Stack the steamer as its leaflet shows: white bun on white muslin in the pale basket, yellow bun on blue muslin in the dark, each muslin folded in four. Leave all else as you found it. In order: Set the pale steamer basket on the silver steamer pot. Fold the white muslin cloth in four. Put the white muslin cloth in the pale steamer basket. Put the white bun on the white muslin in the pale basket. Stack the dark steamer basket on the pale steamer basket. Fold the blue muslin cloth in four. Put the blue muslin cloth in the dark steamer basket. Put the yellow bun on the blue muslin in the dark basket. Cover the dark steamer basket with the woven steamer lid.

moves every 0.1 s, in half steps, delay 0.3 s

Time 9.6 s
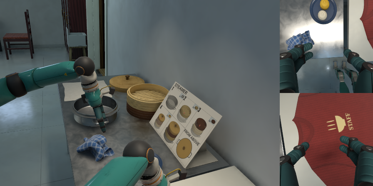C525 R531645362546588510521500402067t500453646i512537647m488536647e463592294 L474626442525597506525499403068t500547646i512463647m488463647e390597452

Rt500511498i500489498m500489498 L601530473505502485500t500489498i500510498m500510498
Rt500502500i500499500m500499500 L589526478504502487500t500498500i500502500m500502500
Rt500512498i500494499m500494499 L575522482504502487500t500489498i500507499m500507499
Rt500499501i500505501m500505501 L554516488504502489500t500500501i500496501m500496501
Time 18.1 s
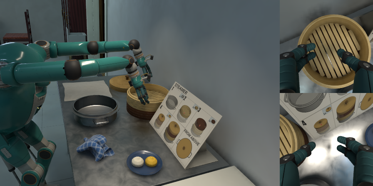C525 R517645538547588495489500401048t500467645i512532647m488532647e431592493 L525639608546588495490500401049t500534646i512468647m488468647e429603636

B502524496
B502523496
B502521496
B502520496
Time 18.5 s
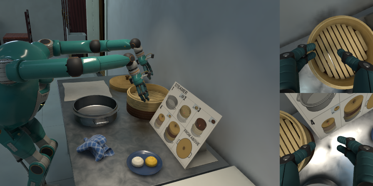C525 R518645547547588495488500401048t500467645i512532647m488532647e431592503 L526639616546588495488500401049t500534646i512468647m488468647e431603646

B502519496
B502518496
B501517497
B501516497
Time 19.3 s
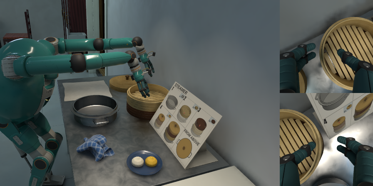C525 R519645559546588494486500401048t500467645i512532647m488532647e432592518 L529639629546588494486500401049t500534646i512468647m488468647e435603661

B501509498
B501508498
B500506499
B500505499
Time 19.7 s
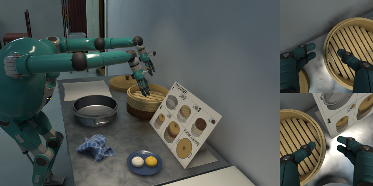C525 R520645563546588493485500401048t500467645i512532647m488532647e432592522 L530639632546588493485500401049t500534646i512468647m488468647e436603665

B500504500
hold
hold
hold
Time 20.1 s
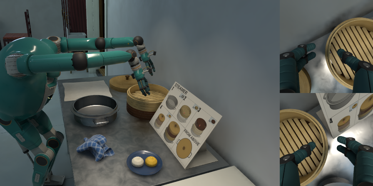C525 R520645564546588493485500401048t500467645i512532647m488532647e432592525 L531639634546588493485500401049t500534646i512468647m488468647e437603668

R498508499 L499516496
R499518502 L501536496
R499528502 L502554494
R499534502 L501560492
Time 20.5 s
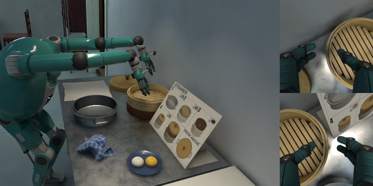C525 R520645565546588493485500401048t500467645i512532647m488532647e432592525 L531639634546588493485500401049t500534646i512468647m488468647e437603668

R498540499 L501560492
R498544499 L501554496
R500542500 L501550498
R500542500 L498546499
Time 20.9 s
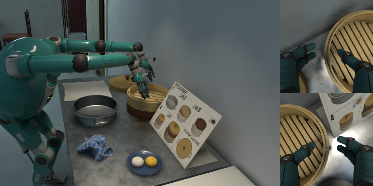C525 R520652565546588493485500401048t500467645i512532647m488532647e432595525 L531651633546588493485500401049t500534646i512468647m488468647e437608668

R500536500 L500538500
R500530500 L500530500
R500518500 L500516500
L500504500
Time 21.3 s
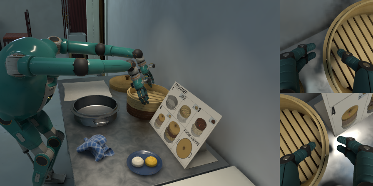C525 R520661565546588493485501401048t500467645i512532647m488532647e433600525 L531661632546588493485500401049t500534646i512468647m488468647e436614668

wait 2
Rt500504500i500496500m500496500 Lt500496500i500504500m500504500
Rt500505500i500495500m500495500 Lt500495500i500505500m500505500
Rt500505500i500495500m500495500 Lt500495500i500505500m500505500
Rt500505500i500495500m500495500 Lt500495500i500505500m500505500
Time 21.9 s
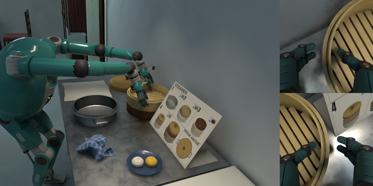C525 R520664565546588493485501401048t500467645i512532647m488532647e433602525 L531665632546588493485500401048t500534646i512468647m488468647e436615668

Rt500505500i500495500m500495500 Lt500495500i500505500m500505500
Rt500505500i500495500m500495500 Lt500495500i500505500m500505500
Rt500505500i500495500m500495500 Lt500495500i500505500m500505500
Rt500505500i500495500m500495500 Lt500495500i500505500m500505500
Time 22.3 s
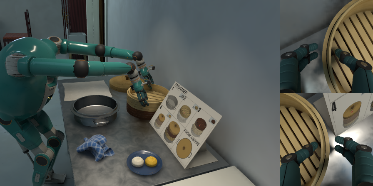C525 R520664565546588493485501401036t500473646i512526647m488526647e433602525 L531664632546588493485500401036t500527646i512474647m488474647e436616668

Rt500505500i500495500m500495500 Lt500495500i500505500m500505500
Rt500505500i500495500m500495500 Lt500495500i500505500m500505500
Rt500505500i500495500m500495500 Lt500495500i500505500m500505500
Rt500505500i500495500m500495500 Lt500495500i500505500m500505500
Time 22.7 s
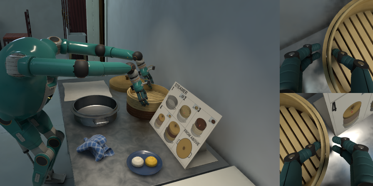C525 R520664565546588493485501401026t500478645i512521647m488521647e433602525 L531664632546588493485500401026t500522646i512479647m488479647e436615668

Rt500501500i500495500m500495500 Lt500495500i500505500m500505500
Rt500499500i500495500m500495500 Lt500499500i500505500m500505500
Ri500495500m500499500 Li500503500m500501500
Rt500502499i500499499m500499499 Lt500489496i500508497m500508497
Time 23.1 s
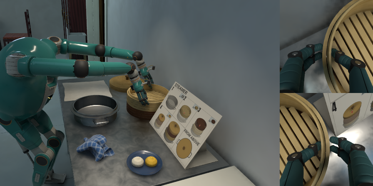C525 R520664565546588493485501401014t500484646i512515647m488514647e433602525 L531664632546588493485500401013t500516646i512485647m488485647e436615668

Rt500513495i500493497m500492497 Lt500478490i500515493m500515493
Rt500522490i500486493m500484493 Lt500472484i500521489m500521489
Rt500528485i500480490m500479490 Lt500473485m500521490
Rt500526486 Li500521490m500522490
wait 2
R498478499 L500478500
R498454499 L500454500
R500426500 L500426500
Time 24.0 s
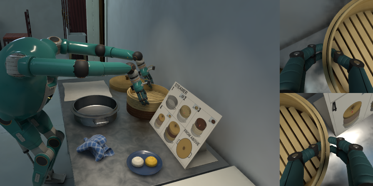C525 R520665565546588493485500401009t500486645i512511646m488511646e433602525 L531665632546588493485500401009t500513645i512488646m488487646e436616668

R498412499 L497412501
R498402499 L500402500
R498402499 L500404500
R500406500 L500406500
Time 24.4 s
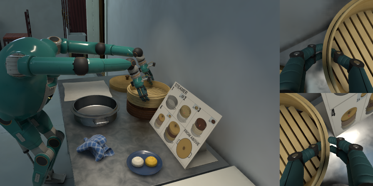C525 R520656565546588493485500401009t500486645i512511646m488511646e433597525 L531656632546588493485500401009t500513645i512488646m488487646e436611668

R500412500 L499412502
R498432499 L499432502
R498454499 L500454500
R501478498 L500476500500500500500
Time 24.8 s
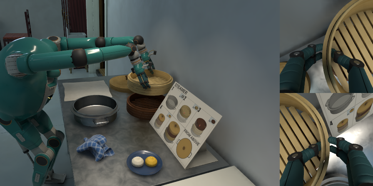C525 R520634565546588493485500401009t500486645i512511646m488511646e431587526 L531635632546588493485500401009t500513645i512488646m488487646e437600666

R501492498
hold
hold
hold
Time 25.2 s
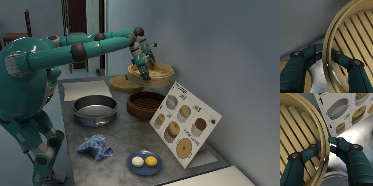C525 R520624565546588493485500401009t500486645i512511646m488511646e430582529 L531624632546588493484500401009t500513645i512488646m488487646e437594663

hold
R485498493 L483498495500498500500
R468498488500498500500 L462498488500496500500
R452498481500494500500 L441498479500496500500
R441498475500494500500 L424498474498494499500
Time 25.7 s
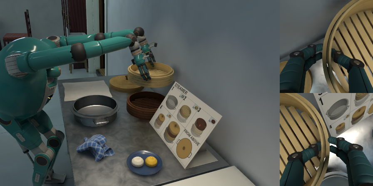C525 R519624565546588493485500401009t500486645i512511646m488511646e430582529 L531624632546588493485500401009t500513645i512488646m488487647e437594663

R434498471500492500500 L415498471498492499500
R429500471502492501500 L411498470499492502500e489512536
R429500471501492503500 L412498468499494502500e489510528
R431500472499492502500 L412500468499494502500
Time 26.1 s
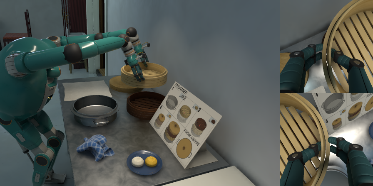C525 R508624560547588494488500401009t500486645i512511646m488511646e428580514 L517624628547588495489500401009t500513645i512488646m488487647e434596674

R431498474500492500500 L412498468499492502500
R429500473501492503500 L412500468497492501500
R431498474501492503500 L412496466497494501500
R431498474501492503500e457488449 L412496466499494502500
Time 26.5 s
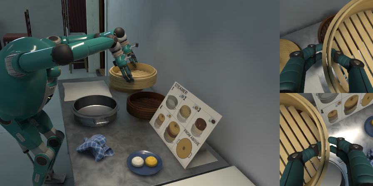C525 R493624553548588497494499400009t500486645i512511646m488511646e421577497 L498624621547588498494501400009t500513645i512488646m488487647e432597681

R431498474502492501500 L412496466499492502500e502482494
R431498474500492500500 L410498465499492502500e497456495
R431496474500492500500 L410496467499494502500e494444492
R430498476501492503500 L410498467497494501500e495444484
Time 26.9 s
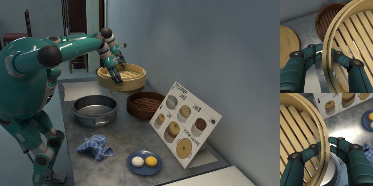C525 R479624547547588499499500400008t500486645i512511646m488512646e412575484 L481624616547588500499500400009t500513645i512488646m488487647e431597683

R431498474501492503500 L412496466497492501500e496442478
R431500474501492503500 L412500466499492502500e501450469
R434498475500492500500 L416498467499494502500e502454461
R441496479500492500500 L423496472499494502500e500452460
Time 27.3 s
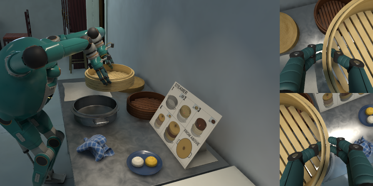C525 R464624541548588502505500400008t500486645i512511646m488512646e401574474 L462624609548588503505500400009t500513645i512488646m488487647e430587681

R455498484 L440498477499494502500
R470498488501496503500 L459498483
R487500496501496503500 L480500491e500490487
R497498501500498500500
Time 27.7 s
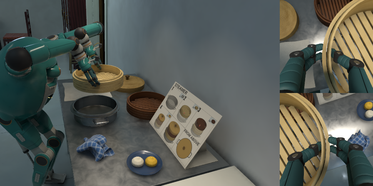C525 R448624534547588505510500401008t500486645i512511646m488512646e389574465 L442624603547588506511500401009t500513645i512488646m488487647e430576674

hold
hold
R499518502 L499520497
R499542502 L499544497
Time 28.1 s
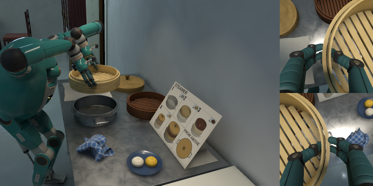C525 R445624533547588505512500401008t500486645i512511646m488512646e385575463 L438624601546588506512501401009t500513645i512488646m488487647e430574670

R501566503 L501566498
R502580501 L501578498
R499586502 L499582497
R499582502 L497578497e514544490
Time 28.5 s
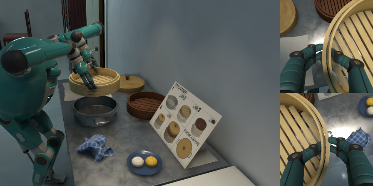C525 R445630533547588505512500401008t500486645i512511646m488512646e385576463 L438630601546588506512501401009t500513645i512488646m488487647e431576670

R499564502 L498564499e509532492
R499544502 L498544499
R499522502 L498520499
R499508502 L499504497
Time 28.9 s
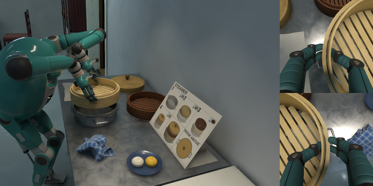C525 R445648533546588506512500401008t500486645i512511646m488512646e389583462 L438648601546588506512501401009t500513645i512488646m488487647e435587668

Rt500524487i500480490m500479489
hold
R499502502 L501500498
R497516501 L499516497
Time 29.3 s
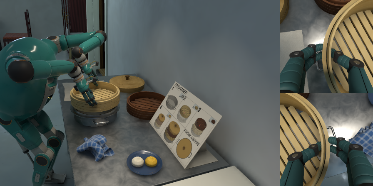C525 R445652533547588506512500401008t500486645i512511646m488512646e390585462 L438653601547588506512501401009t500513645i512488646m488487647e436590668

R496532499 L497530497
R498534499e509510505 L499532497
R499528502 L499526497
R499522502 L498522499
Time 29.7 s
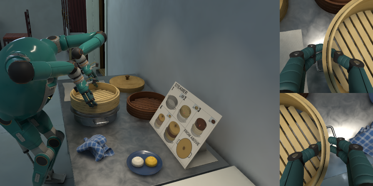C525 R445655533547588506512500401008t500486645i512511646m488511646e390586462 L438655601546588506512500401009t500513645i512488646m488487647e436591667

R499520502 L498518499
R499512502 L501510498
hold
hold
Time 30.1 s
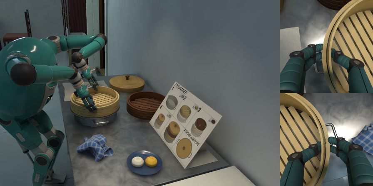C525 R445661533547588506512500401008t500486645i512511646m488511646e392588462 L438661601546588506512501401009t500513645i512488646m488487647e437596666

R500508500499500502500t500513495i500489496m500489496 L501504498t500487494i500511495m500512495
Rt500499500i500499500m500499500 Lt500501500i500501500m500501500
Rt500498500i500501500m500501500 Lt500502500i500499500m500499500
Rt500497500i500502500m500502500 Lt500503500i500498500m500498500
Rt500497500i500503500m500503500 Lt500503500i500497500m500497500
Rt500492500i500510500m500509500 Lt500507500i500492499m500493499
Rt500484500i500518500m500518500 Lt500515500i500483499m500484499
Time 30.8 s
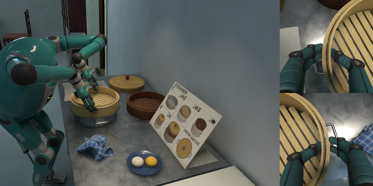C525 R445662533547588506512500401012t500484645i512513646m488513646e392589462 L438662601547588506512500401012t500515645i512486647m488485647e437597666

R500500500t500484500i500518500m500518500 Lt500517500i500482499m500483499
Lt500513500i500488500m500488500
hold
hold
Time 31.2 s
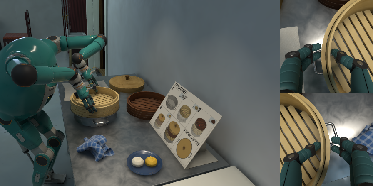C525 R445662533547588506512500401029t500476645i512522647m488522646e393589462 L438662601547588506512500401028t500522645i512478646m488478646e437597666

hold
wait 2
R500482500t500502500i500498500m500498500 L500482500t500497500i500502500m500502500
R500460500t500511499i500491499m500492499 L500460500t500489498i500508499m500508499
R500436500502502501500t500503500i500498500m500498500 L502436501498498499500t500496500i500503500m500503500
